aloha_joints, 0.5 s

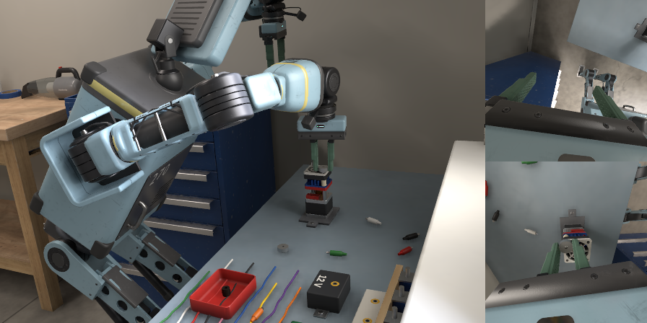R joints 147 5 -103 79 -66 84 156, 526 30 148, -1 0 -100, -100 -8 1, 25. L joints 58 125 10 113 -44 105 -155, 309 417 342, 0 0 -100, 0 -100 0, 110. Torso joints 281. Base. Camera 782 -1174 599, -34 88 -33, 94 33 -9
[1.005, 2.189, 0.169, 1.971, -0.776, 1.833, -2.706, 1.00, 2.561, 0.083, -1.796, 1.372, -1.152, 1.470, 2.718, 0.22, 0.281, 0.000, 0.000, 0.000]

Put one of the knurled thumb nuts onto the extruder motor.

[1.006, 2.189, 0.169, 1.971, -0.776, 1.833, -2.705, 1.00, 2.490, 0.091, -1.702, 1.366, -1.242, 1.537, 1.869, 0.36, 0.281, 0.000, 0.000, 0.000]
